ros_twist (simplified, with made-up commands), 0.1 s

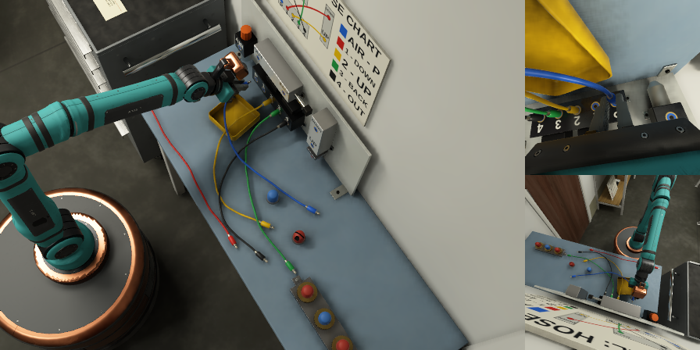R 785 -133 70, 74 -16 -65, 21 98 0, 13. Camera 160 -844 1600, 28 27 -92, 72 -69 2

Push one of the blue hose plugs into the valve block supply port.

twist: {linear: {x: 0.000, y: 0.000, z: 0.000}, angular: {x: 0.00, y: 0.00, z: 0.00}}
gripper: {position: 0.000}
